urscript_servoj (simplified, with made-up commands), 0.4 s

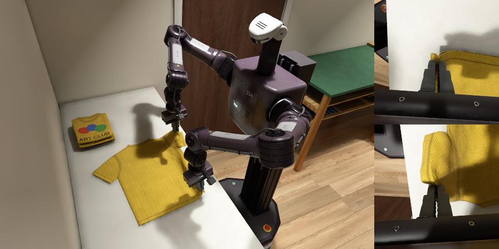R joints 121 43 -119 124 -74 20 72, 374 -171 903, -10 -1 -100, 99 8 -10, 3. L joints 113 35 -123 112 -68 20 78, 400 153 848, -18 -1 -98, 98 8 -18, 4. Torso joints 653. Base. Camera 779 767 1753, -35 -70 -62, -91 42 3
right: servoj([2.1192, 0.7525, -2.0829, 2.1658, -1.2863, 0.3470, 1.2575])
right: rq_move(249)
left: servoj([1.9718, 0.6190, -2.1495, 1.9557, -1.1834, 0.3456, 1.3552])
left: rq_move(247)
set_torso([0.653])
set_base([0.000, 0.000, 0.0000])

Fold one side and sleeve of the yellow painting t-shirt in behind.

right: servoj([2.1738, 0.6272, -2.1577, 1.9529, -1.2605, 0.4934, 1.1399])
right: rq_move(255)
left: servoj([1.9593, 0.5618, -2.1583, 1.8133, -1.2217, 0.4830, 1.2591])
left: rq_move(255)
set_base([0.000, 0.000, 0.0003])
